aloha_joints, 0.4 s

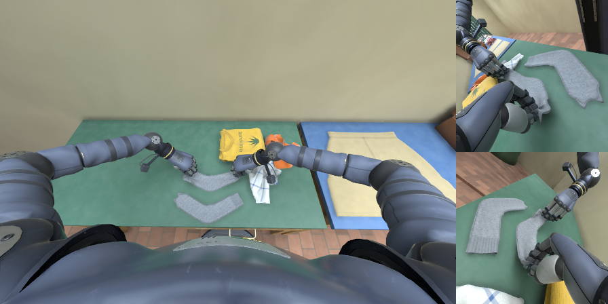R joints 53 37 -91 96 86 -37 -45, 410 -37 864, 0 7 -100, -2 100 7, 0, tips 16 45 122, 20 58 126, 4 55 124, -13 52 122, -28 54 110. L joints 54 54 -91 91 112 -51 -89, 407 210 860, -1 -3 -100, 26 96 -3, 0, tips 17 -45 121, 21 -60 125, 4 -57 124, -12 -54 122, -27 -56 110. Torso joints 832. Base. Head 3 58. Camera 120 4 1528, 53 3 -85, 5 -100 0
[0.944, 0.945, -1.584, 1.580, 1.963, -0.888, -1.562, 0.00, 0.017, -0.045, 0.121, 0.021, -0.060, 0.125, 0.004, -0.057, 0.124, -0.012, -0.054, 0.122, -0.027, -0.056, 0.110, 0.918, 0.651, -1.588, 1.673, 1.504, -0.639, -0.792, 0.00, 0.016, 0.045, 0.122, 0.020, 0.058, 0.126, 0.004, 0.055, 0.124, -0.013, 0.052, 0.122, -0.028, 0.054, 0.110, 0.832, 0.000, 0.000, 0.000, 0.052, 1.014]

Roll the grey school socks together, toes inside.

[0.988, 1.068, -1.570, 1.781, 1.917, -0.879, -1.401, 0.00, 0.018, -0.056, 0.116, 0.020, -0.049, 0.121, 0.004, -0.054, 0.123, -0.012, -0.055, 0.122, -0.027, -0.056, 0.110, 0.964, 0.719, -1.581, 1.850, 1.413, -0.681, -0.621, 0.00, 0.017, 0.059, 0.116, 0.020, 0.045, 0.121, 0.004, 0.054, 0.123, -0.013, 0.052, 0.122, -0.028, 0.054, 0.110, 0.832, 0.000, 0.000, -0.001, 0.049, 1.014]
